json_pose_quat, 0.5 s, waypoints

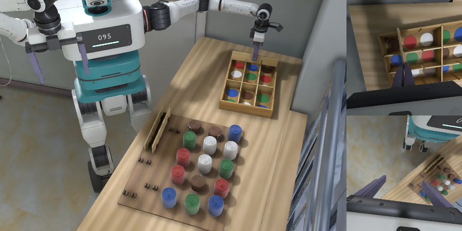R 361 -161 1247, 0 0 -100, 1 100 0, 128. L 55 739 879, 0 0 -100, 83 -55 0, 4. Base. Camera 1249 -84 1935, -65 21 -73, 31 95 0
{"right": {"position": [0.361, -0.161, 1.247], "rotation": [0.002, 0.007, 1.000, 0.000], "gripper": 0.128}, "left": {"position": [0.055, 0.739, 0.879], "rotation": [0.000, 0.881, 0.472, 0.001], "gripper": 0.004}, "base": [0.000, 0.000, 0.000]}

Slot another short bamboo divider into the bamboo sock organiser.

{"right": {"position": [0.361, -0.160, 1.247]}, "left": {"position": [0.056, 0.737, 0.860], "rotation": [0.000, 0.879, 0.476, 0.001], "gripper": 0.000}}
